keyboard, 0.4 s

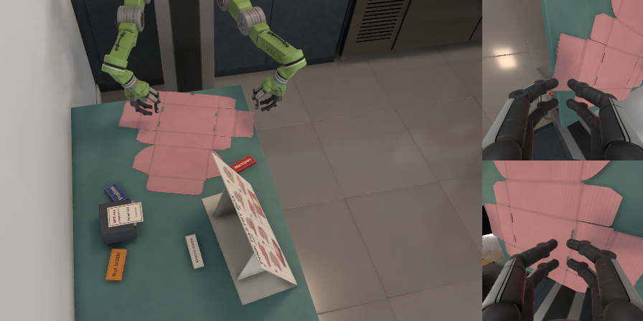R -296 1336 1248, 44 90 4, -90 44 -8, 13, tips 19 -15 147, 18 14 147, -18 14 147, -18 -14 146. L 133 1336 1287, -44 90 -4, -90 -44 -8, 13, tips 18 14 147, 18 -15 147, -18 -14 146, -18 14 146. Base. Camera 1428, 3 80 60, 100 -4 0

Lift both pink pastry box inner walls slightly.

R> a2 w1 L> a3 r1 w1 B 9 19 -2.8
